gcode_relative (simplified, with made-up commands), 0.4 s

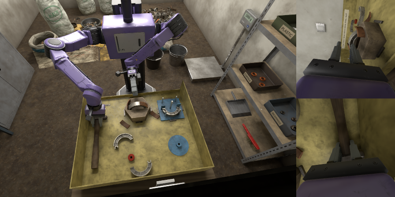R 635 -225 24, 30 -16 -94, 2 -98 18, 29. L 511 0 120, 99 2 -10, -10 7 -99, 30. Base. Camera 991 15 756, -56 7 -83, 12 99 0

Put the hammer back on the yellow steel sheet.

T1 G91 G1 X0.0 Y0.0 Z0.0 A0.0 B0.0 C0.0 S1.4
T2 G91 G1 X12.4 Y2.7 Z-13.5
